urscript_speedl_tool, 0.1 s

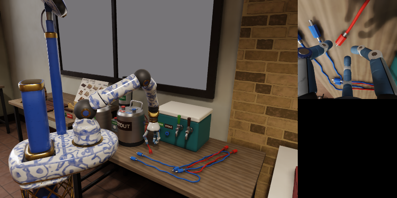R 38 670 1318, 1 100 -5, 96 1 26, 37, tips 0 -45 147, 15 9 147, -15 9 147. Base. Camera 752, 0 26 96, 100 -1 0

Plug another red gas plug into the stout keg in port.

speedl(in_tool([0.007, -0.003, 0.081, 0.00, 0.00, -0.04]), a=5)
rq_move(187)
set_thumb([0.000, 0.000, 0.000])
set_index([0.000, 0.000, 0.000])
set_middle([0.000, 0.000, 0.000])
set_base([0.000, 0.000, 0.00])
